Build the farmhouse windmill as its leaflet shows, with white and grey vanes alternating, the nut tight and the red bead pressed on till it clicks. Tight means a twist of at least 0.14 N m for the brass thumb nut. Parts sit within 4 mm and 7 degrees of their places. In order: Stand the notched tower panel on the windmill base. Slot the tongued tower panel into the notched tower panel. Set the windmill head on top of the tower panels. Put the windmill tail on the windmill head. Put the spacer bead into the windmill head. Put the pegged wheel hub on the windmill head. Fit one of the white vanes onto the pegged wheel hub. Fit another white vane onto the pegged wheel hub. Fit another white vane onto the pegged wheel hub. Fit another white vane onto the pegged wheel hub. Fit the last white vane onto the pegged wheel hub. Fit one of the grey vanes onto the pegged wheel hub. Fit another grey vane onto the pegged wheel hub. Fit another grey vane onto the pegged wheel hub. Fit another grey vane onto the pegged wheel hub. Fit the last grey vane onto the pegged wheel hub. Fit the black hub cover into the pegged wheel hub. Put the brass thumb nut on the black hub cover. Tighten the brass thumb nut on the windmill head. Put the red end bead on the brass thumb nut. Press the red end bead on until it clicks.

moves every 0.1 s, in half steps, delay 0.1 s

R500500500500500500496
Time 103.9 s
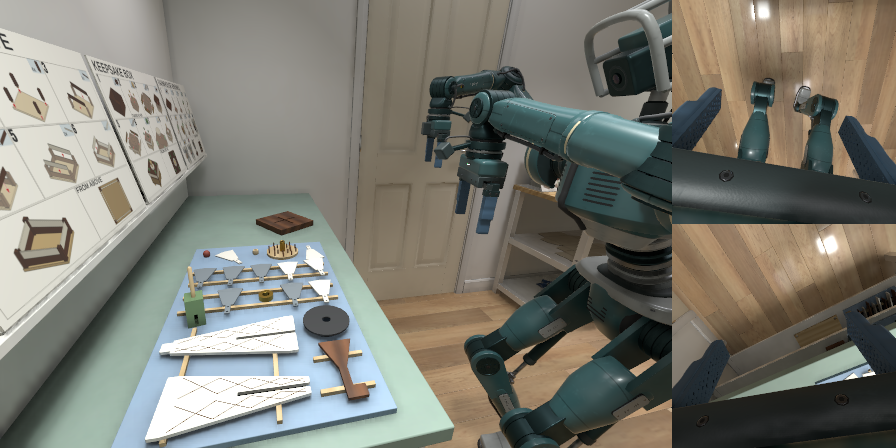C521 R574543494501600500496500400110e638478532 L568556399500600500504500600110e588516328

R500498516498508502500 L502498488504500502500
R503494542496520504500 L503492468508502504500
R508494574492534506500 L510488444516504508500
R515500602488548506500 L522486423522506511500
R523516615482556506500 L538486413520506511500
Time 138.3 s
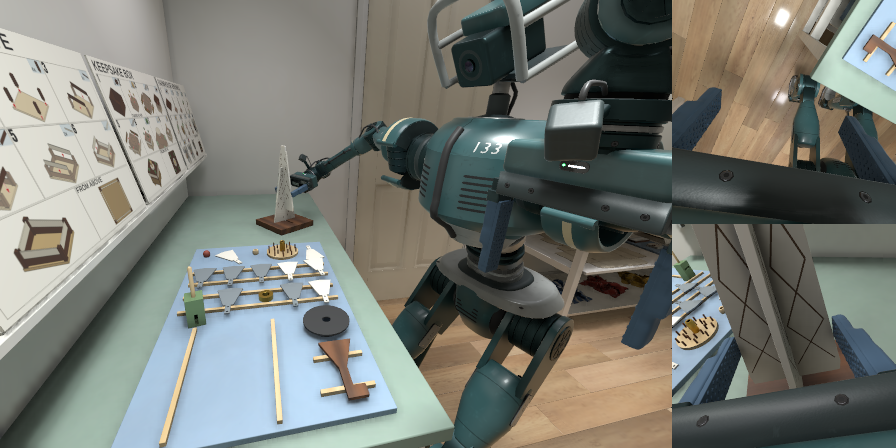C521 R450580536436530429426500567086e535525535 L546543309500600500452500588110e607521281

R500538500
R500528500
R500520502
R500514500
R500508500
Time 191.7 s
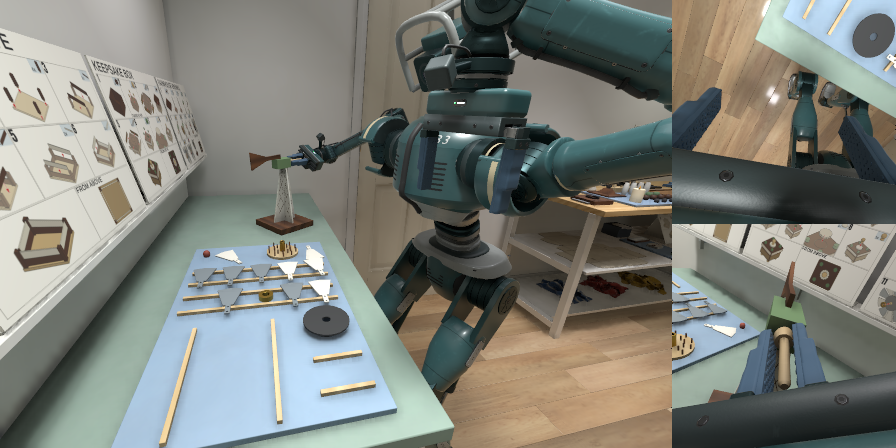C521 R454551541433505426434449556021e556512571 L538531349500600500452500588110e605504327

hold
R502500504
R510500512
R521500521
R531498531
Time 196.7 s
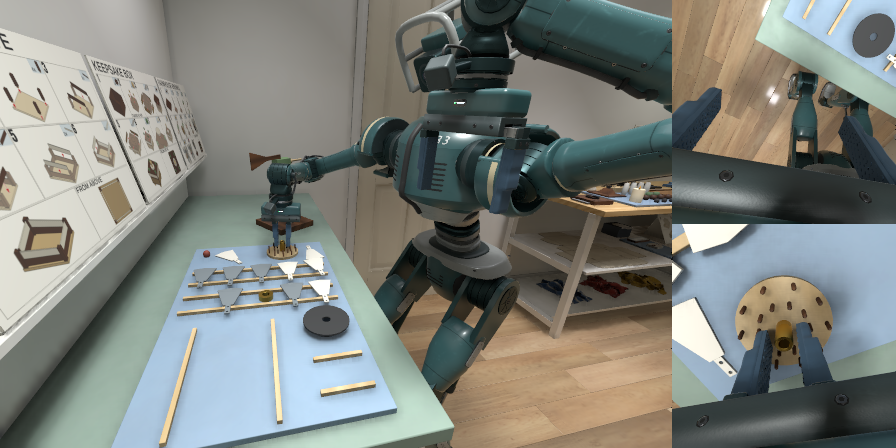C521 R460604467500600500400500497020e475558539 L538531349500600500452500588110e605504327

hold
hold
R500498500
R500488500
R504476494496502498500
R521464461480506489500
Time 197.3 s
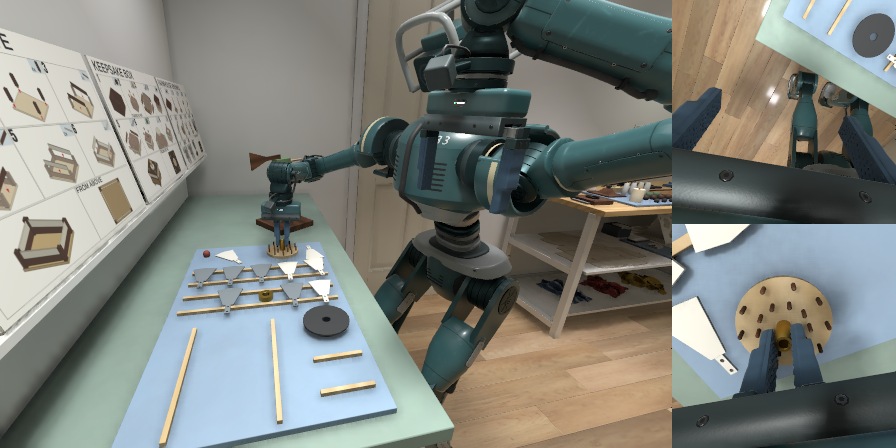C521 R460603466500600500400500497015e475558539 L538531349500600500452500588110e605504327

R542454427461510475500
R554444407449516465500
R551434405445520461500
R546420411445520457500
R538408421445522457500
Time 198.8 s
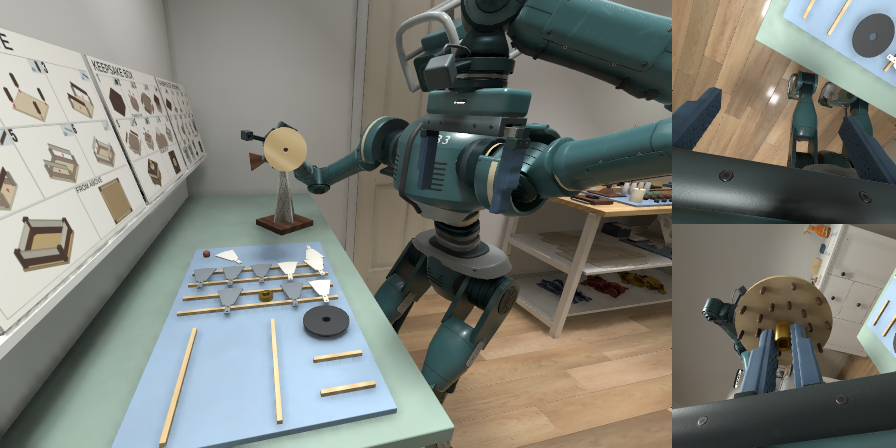C521 R468528431528499404457589486015e482569540 L538531349500600500452500588110e605504327

R432396566455524451500
R428404576455524451500
R428414586457522453500
R429424596457520453500
R429438604459520455500
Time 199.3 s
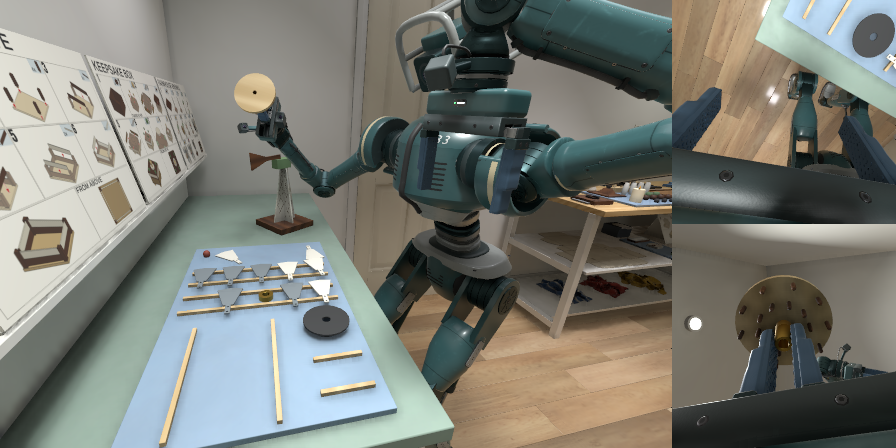C521 R448498452492452413495588452015e488572543 L538531349500600500452500588110e605504327

R431448612459518455500
R433458618459518455500
R437468622459516457500
R443478624457516459500
R447488627457516459500
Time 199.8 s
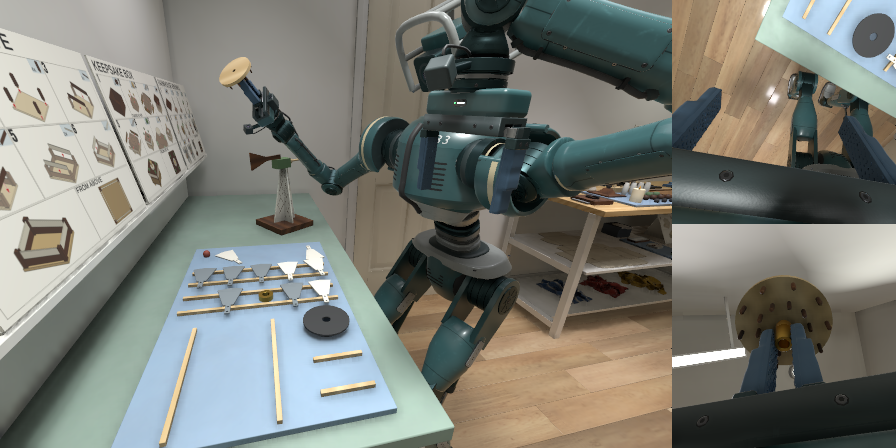C521 R429487482456435439517561423015e497572551 L538531349500600500452500588110e605504327

R454498631457514459500
R458508635457512459500
R466518633455510461500
R473524631455510461500e557474536
R480534633453508459500e563470538
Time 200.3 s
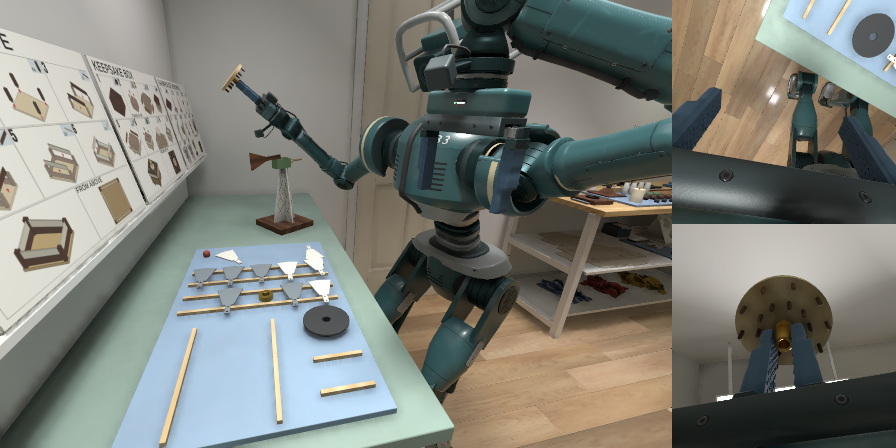C521 R418488518426440472522517404015e509568561 L538531349500600500452500588110e605504327

R487540630453508461500e563472532
R495552628449506461500e567476524
R503558624447504463500e571474522
R513564618445502463500e575472520
R521570611443500464500e570478512
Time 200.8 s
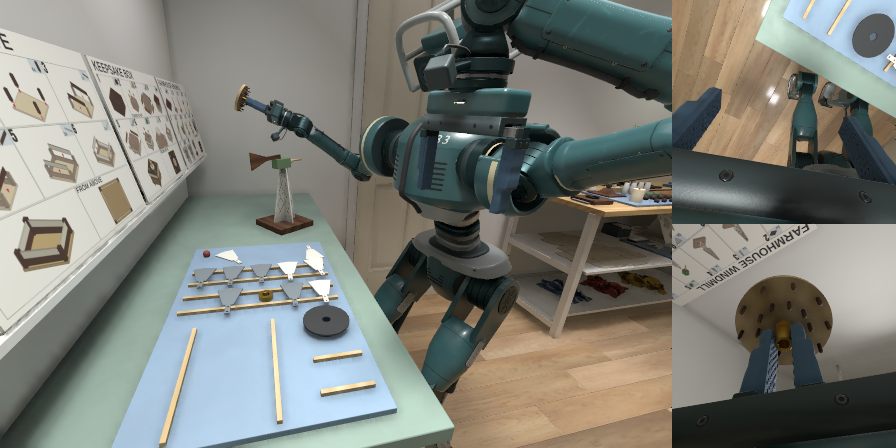C521 R416501552406465499514466407015e527561569 L538531349500600500452500588110e605504327

R531574601441498464500e566492502
R538578591439496466500e554510493
R546580575437492468500e544526485
R554576559437486470500e527544477
R559572540435482472500e509560470
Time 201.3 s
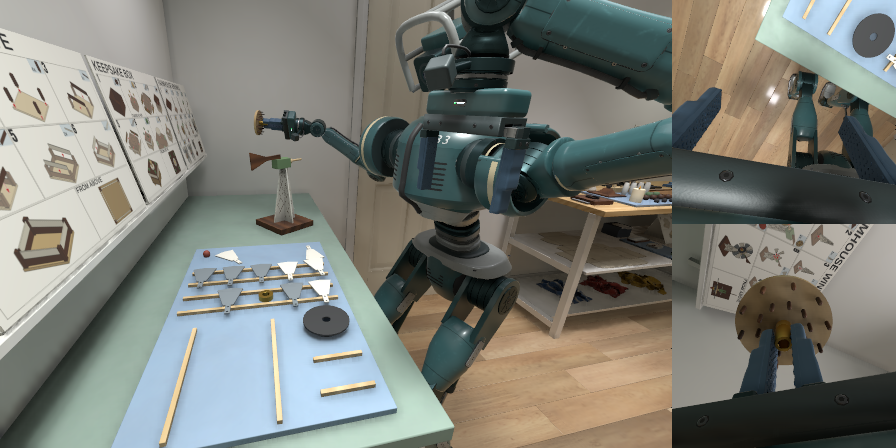C521 R425522577400499505497420440015e543560570 L538531349500600500452500588110e605504327

R565568522435480474500e505556470
R568562506437476476500
R574556494437472478500
R580546482439466482500
R585540470442462484500
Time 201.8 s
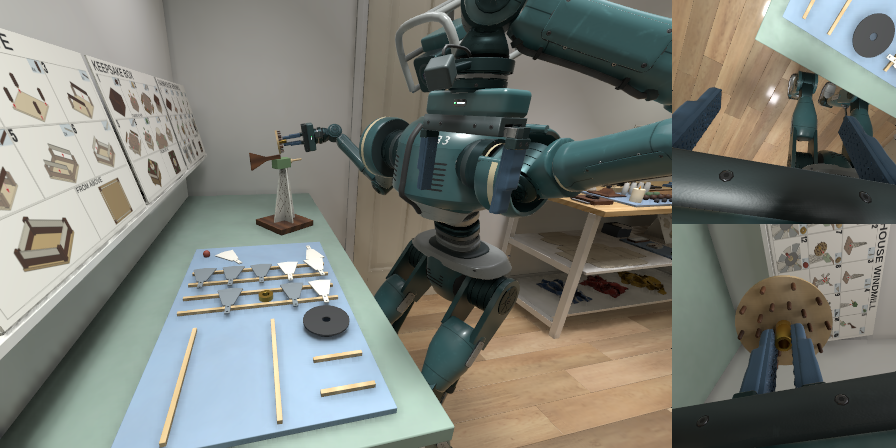C521 R444538581404519478483402491015e548572563 L538531349500600500452500588110e605504327

R595536459444458484500
R603532453446454485500
R609532447452448489500
R607534447458448491500
R567522466474466495500
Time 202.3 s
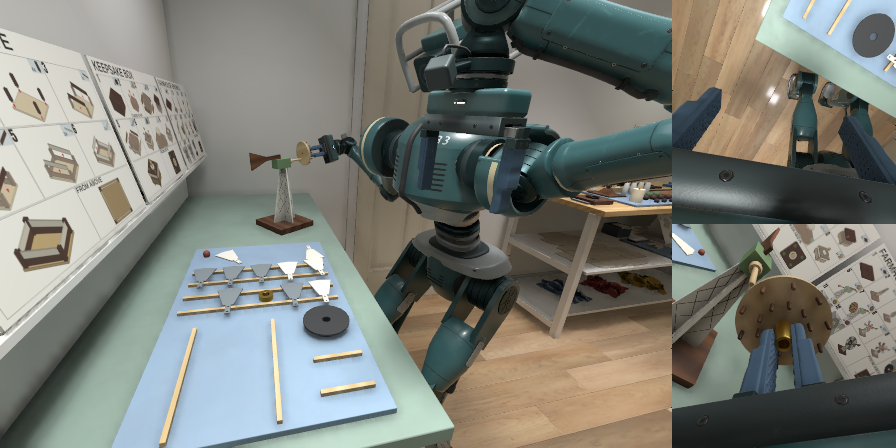C521 R472547569425509434465410527015e556578557 L538531349500600500452500588110e605504327

R524508487
hold
R498500498
R496500496
R484502482
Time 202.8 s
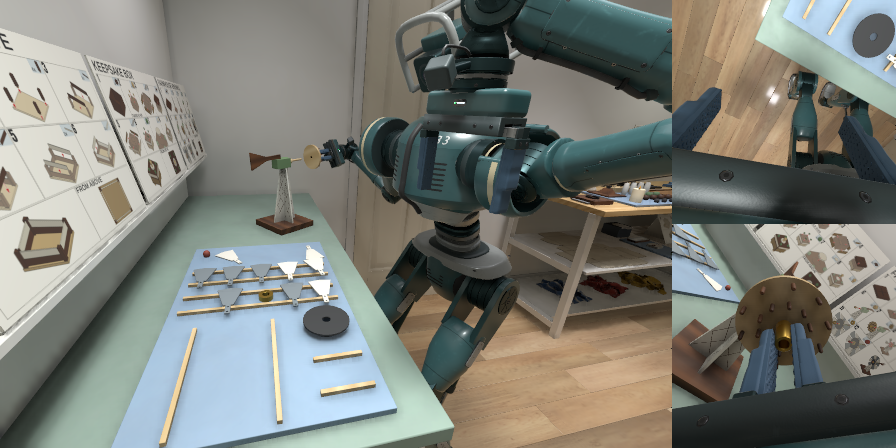C521 R478549567432505426461413530015e558579555 L538531349500600500452500588110e605504327

R473504469
R473502469
R479502477
R488500488
R496500496
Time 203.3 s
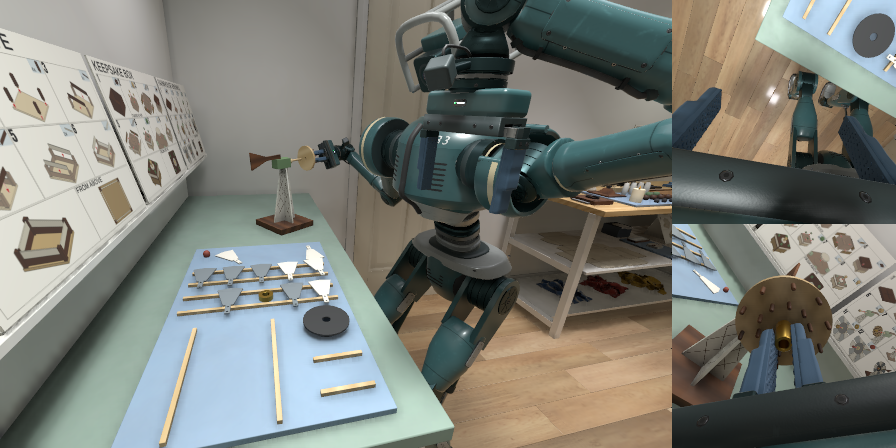C521 R472550560432505427461413530015e557581553 L538531349500600500452500588110e605504327

hold
hold
R496502498498498500500
R490502494
R488502490
R488500488
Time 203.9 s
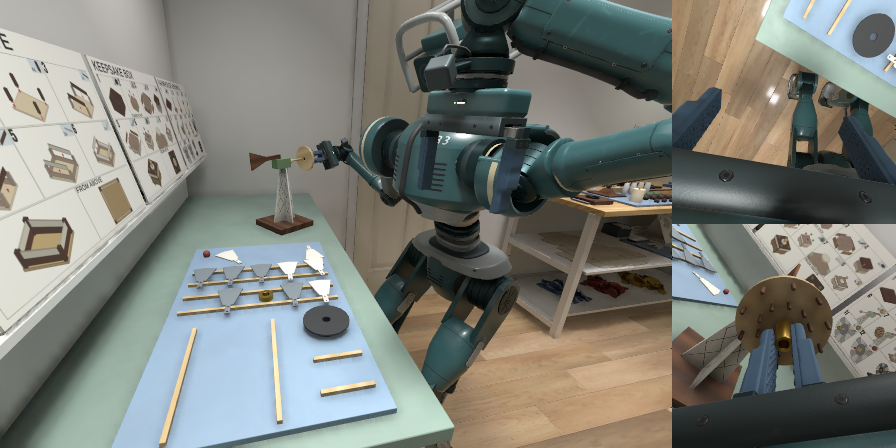C521 R471550559433505426460413530015e556582553 L538531349500600500452500588110e605504327

R492500490
R494500492
R494500494
R494500494
R492500492
